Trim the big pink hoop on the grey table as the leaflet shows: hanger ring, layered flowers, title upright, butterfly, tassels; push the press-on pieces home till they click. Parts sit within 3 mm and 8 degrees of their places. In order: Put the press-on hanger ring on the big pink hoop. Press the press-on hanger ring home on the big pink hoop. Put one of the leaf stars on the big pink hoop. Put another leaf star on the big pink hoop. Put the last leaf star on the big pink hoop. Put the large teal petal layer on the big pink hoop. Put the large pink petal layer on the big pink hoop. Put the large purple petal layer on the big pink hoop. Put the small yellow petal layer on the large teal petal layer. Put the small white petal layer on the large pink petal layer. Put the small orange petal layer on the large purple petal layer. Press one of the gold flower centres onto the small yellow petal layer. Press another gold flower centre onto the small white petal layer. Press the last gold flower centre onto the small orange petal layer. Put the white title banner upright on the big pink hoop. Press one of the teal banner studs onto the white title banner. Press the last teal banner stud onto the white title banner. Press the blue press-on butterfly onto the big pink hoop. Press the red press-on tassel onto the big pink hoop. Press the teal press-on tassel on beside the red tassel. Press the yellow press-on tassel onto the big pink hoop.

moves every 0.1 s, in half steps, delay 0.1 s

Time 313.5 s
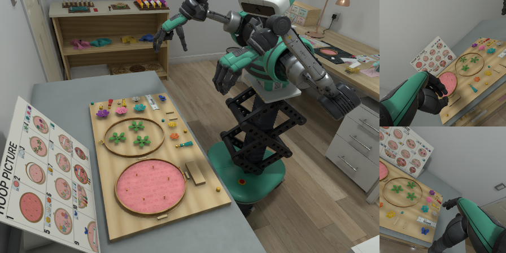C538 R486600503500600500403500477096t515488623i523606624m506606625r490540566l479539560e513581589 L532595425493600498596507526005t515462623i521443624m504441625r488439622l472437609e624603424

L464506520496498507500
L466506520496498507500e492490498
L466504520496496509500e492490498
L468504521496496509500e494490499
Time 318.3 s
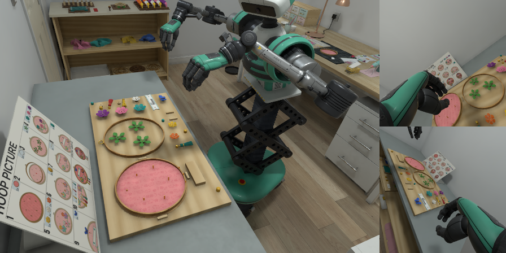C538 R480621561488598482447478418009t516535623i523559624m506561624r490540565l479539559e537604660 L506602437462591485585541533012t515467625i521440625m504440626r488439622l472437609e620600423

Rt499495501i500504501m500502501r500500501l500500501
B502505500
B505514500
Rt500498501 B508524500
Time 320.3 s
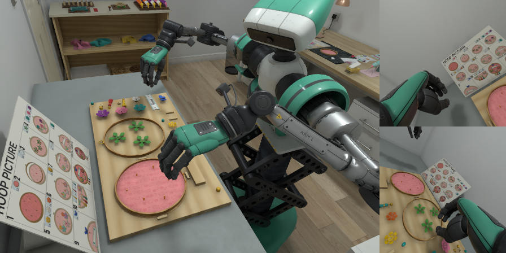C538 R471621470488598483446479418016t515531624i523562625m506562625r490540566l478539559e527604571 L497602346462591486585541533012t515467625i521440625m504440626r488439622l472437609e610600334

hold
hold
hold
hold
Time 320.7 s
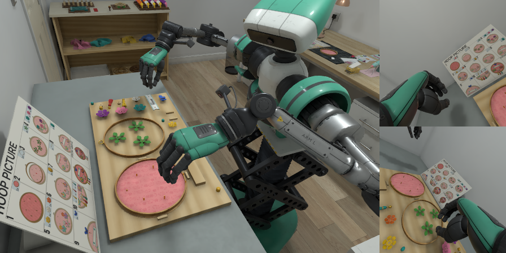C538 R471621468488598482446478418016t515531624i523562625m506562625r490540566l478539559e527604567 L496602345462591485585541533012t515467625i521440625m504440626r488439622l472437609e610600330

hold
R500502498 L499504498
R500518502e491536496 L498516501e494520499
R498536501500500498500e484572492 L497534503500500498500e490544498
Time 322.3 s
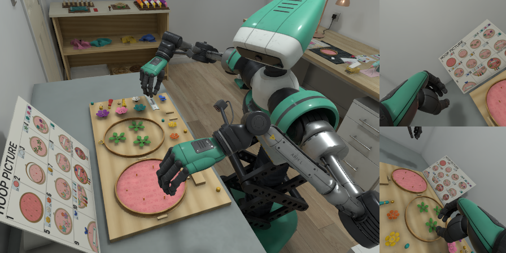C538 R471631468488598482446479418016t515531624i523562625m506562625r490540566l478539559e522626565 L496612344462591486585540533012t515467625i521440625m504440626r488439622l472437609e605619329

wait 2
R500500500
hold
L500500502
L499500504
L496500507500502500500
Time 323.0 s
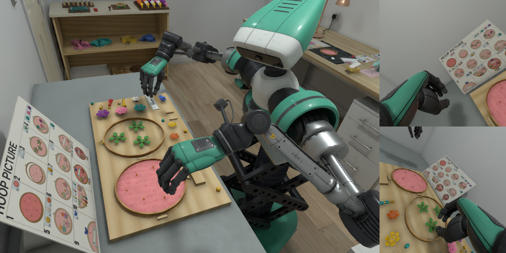C538 R470631468488598482446479418016t515531624i523562625m506562625r490540566l478539559e522626565 L496611344462591486585541533012t515467625i521440625m504440626r488439622l472437609e605618329

L495498511e494498499
L494498515498504501500e492494500
L494496517498504501500e496490499
L494496517498504500500e494488499
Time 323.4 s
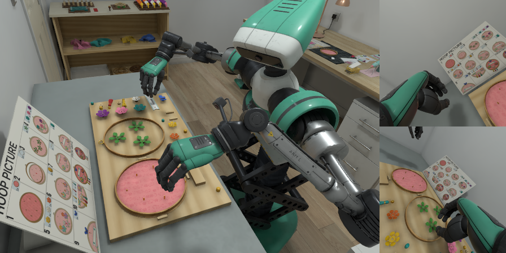C538 R470631468488598482446479418016t515531624i523562625m506562625r490540566l478539559e522626565 L495611347462591486586541531012t515467625i521440625m504440626r488439622l472437609e604617329

L494496517498504500500e494486499
L493498513498504500500e498484500
L495498511498504500500e500482500
L498498508498502500500e502484499
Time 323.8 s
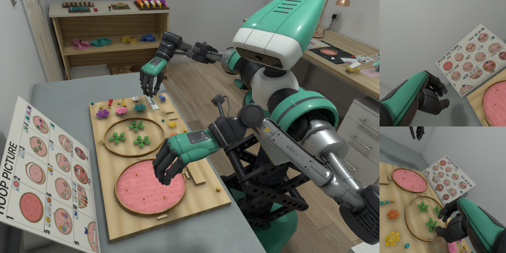C538 R470631468488598482446479418016t515531624i523562625m506562625r490540566l478539559e522626565 L494611350462591485587541528012t515467625i521440625m504440626r488439622l472437609e603613329

L501500504e506488501
L502498500e506482501
L503502497e512482501
L504500493500498500500e514486502
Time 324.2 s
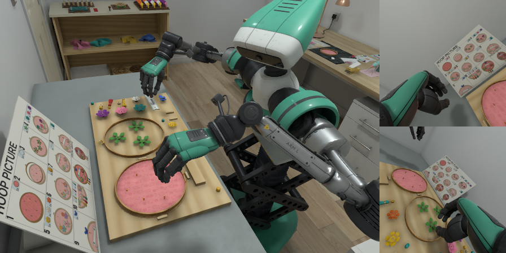C538 R471631468488598482446479418016t515531624i523562625m506562625r490540566l478539559e522626565 L494611351462591485587541527012t515467625i521440625m504440626r488439622l472437609e604610329

L509500490500496500500e514490502
L509502490500496500500e514494502
L507502487502496500500e514496502
L507504489504496501500e514498502
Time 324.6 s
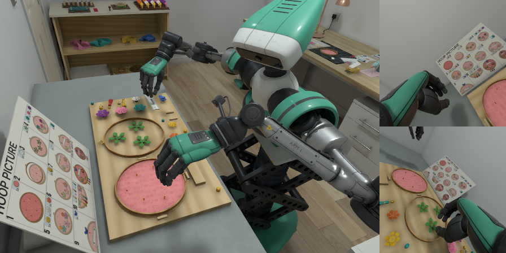C538 R471631468488598482446479418016t515531624i523562625m506562625r490540566l478539559e522626565 L495611349462591484586541529012t515467625i521440625m504440626r488439622l472437609e607607330

L507502489e514500502
L506502491502498500500e508500502
Le502502500
L503502497502498500500
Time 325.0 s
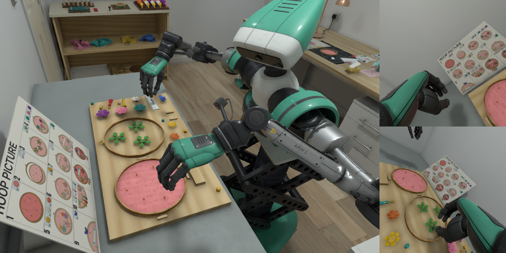C538 R470631468488598482446479418016t515531624i523562625m506562625r490540566l478539559e522626565 L497612346462591485586541532012t515467625i521440625m504440626r488439622l472437609e610607330

hold
hold
hold
R502516500 L500498500
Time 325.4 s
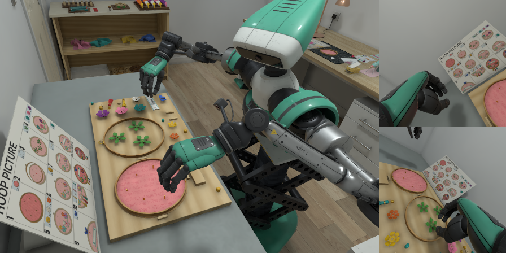C538 R470631468488598482446479418016t515531624i523562625m506562625r490540566l478539559e522626565 L497612346462591486585541533012t515467625i521440625m504440626r488439622l472437609e611607330

R501536502
R501560504
R499574506
R501574504
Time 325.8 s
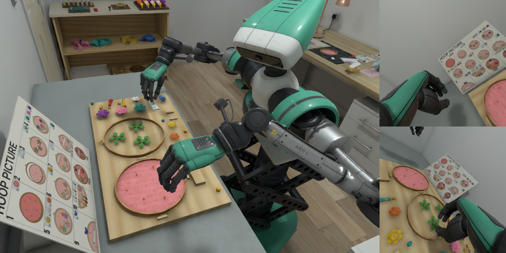C538 R471638468488598482446479418016t515531624i523562625m506562625r490540566l478539559e525627567 L497612346462591486585541533012t515467625i521440625m504440626r488439622l472437609e611607330

R501562504
R501546502
R501528502
R500512500
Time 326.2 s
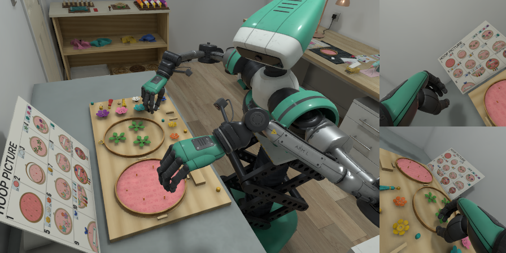C538 R471652469488598482446479418016t515531624i523562625m506562625r490540566l478539559e530628569 L497612346462591486585541533012t515467625i521440625m504440626r488439622l472437609e611607330

R500504500
hold
hold
hold
R501520494
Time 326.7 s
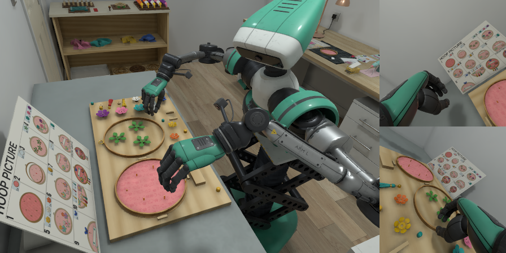C538 R471654469488598482446479418016t515531624i523562625m506562625r490540566l478539559e530628570 L497612346462591486585541533012t515467625i521440625m504440626r488439622l472437609e611607330

R502540490
R502542492
R500532498
R500522500
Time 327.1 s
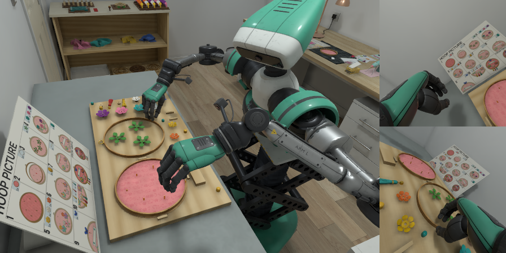C538 R471660468488598482446479418016t515531624i523562625m506562625r490540566l478539559e530630569 L497612346462591486585541533012t515467625i521440625m504440626r488439622l472437609e611607330

R500516500
R500508500
hold
hold
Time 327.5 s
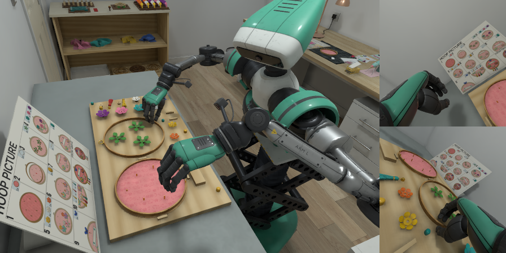C538 R471663468488598482446479418016t515532624i523562625m506562625r490540566l478539559e531631569 L497612346462591486585541533012t515467625i521440625m504440626r488439622l472437609e611607330

Rt500502500i500498500m500498500
Rt500504500i500496500m500496500
Ri500496500m500496500
Rt500504500i500495500m500495500
Rt500504500i500495500m500495500
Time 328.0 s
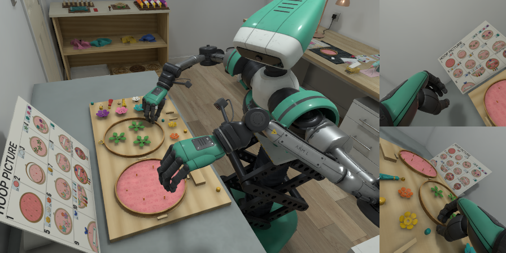C538 R471663468488598482446479418009t515535624i523559625m506559625r490540566l478539559e531631569 L497612346462591486585541533012t515467625i521440625m504440626r488439622l472437609e611607330

Ri500495500m500495500
Rt500504500i500495500m500495500
Rt501506498i500497498m500497498
Rt503522491i498490495m499490494r500500498l500500498
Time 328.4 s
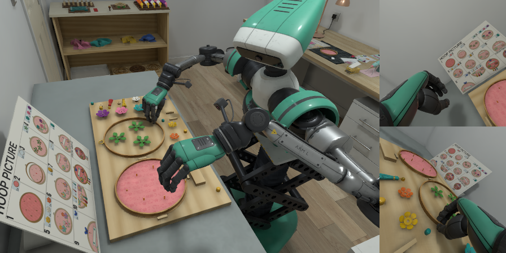C538 R471664468488598482446479418002t515538624i524555626m506554626r490540566l478539559e531631569 L497612346462591486585541533012t515467625i521440625m504440626r488439622l472437609e611607330

Rt505535480i496483491m499484489r500500497l501500497
Rt506538477i495481490m499481488
Ri494480491r500500497l501501497
Rr500500497
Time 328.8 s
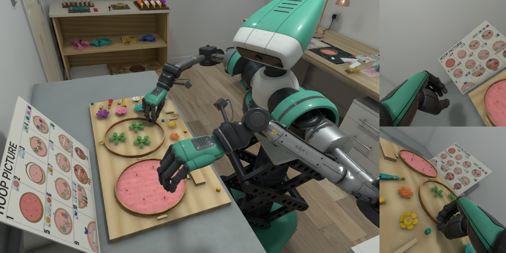C538 R471664468488598482446479418000t515541623i525553625m505554625r490540563l479539557e531631569 L497612346462591486585541533012t515467625i521440625m504440626r488439622l472437609e611607330

Ri494480490l500500498
Rr500500497l500500498
R500496500
R500478500r500501497l500501498
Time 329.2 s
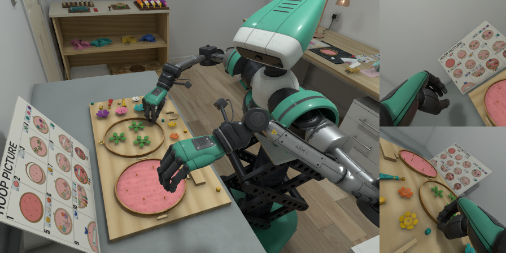C538 R471664468488598482446479418000t515541623i524553625m505554625r490540559l479540554e531631569 L497612346462591486585541533012t515467625i521440625m504440626r488439622l472437609e611607330

R504460493
R514450469
R524452440r500501499l500501499
R532466417
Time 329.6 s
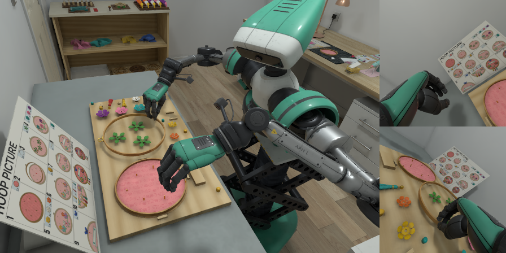C538 R473656464488598482446479418000t515541623i524553625m505554625r490541557l478541552e528631568 L497612346462591486585541533012t515467625i521440625m504440626r488439622l472437609e611607330

R537482404
R541492399t506536479i495479489r499501499l500500499
R541494399
R541496399
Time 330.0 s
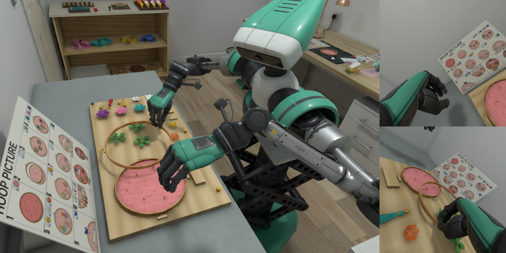C538 R481652443489598482446479418000t515541623i523554625m505554625r490542556l478542551e515639553 L497612346462591486585541533012t515467625i521440625m504440626r488439622l472437609e611607330

R541496399
R541496399
R540496401
R537498412
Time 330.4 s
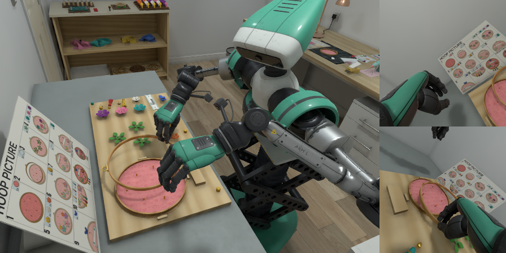C538 R489651422489598482446479418000t514541623i522554625m505554625r490542556l478542551e505643531 L497612346462591486585541533012t515467625i521440625m504440626r488439622l472437609e610607330

R531500427
R520510454
R510516478
R503512495
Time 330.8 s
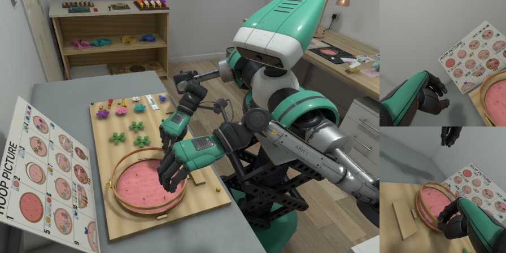C538 R495653408488598483446479418000t514541623i522554625m505554625r490542556l478542551e502643515 L497612346462591486585541533012t515467625i521440625m504440626r488439622l472437609e610607330

hold
hold
hold
hold
R496510501499496498500 L484516506501502496500
